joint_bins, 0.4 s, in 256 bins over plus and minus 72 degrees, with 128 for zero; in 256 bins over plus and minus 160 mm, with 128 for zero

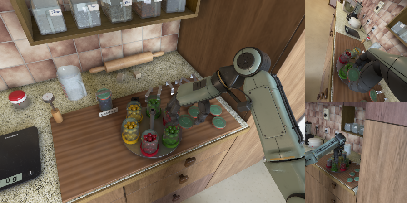R joints 16 -3 121 33 -99 -55, 467 15 142, 0 -1 -100, 65 76 0, 47, tips 19 22 149, 31 89 151, 8 89 150, -13 51 68. Torso joints 844. Base. Camera 185 336 654, 58 -38 -73, -51 -86 4

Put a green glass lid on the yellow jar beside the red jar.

102 135 120 117 140 148 72 128 128 128 128 128 128 128 128 128 128 128 128 128 128 128 128
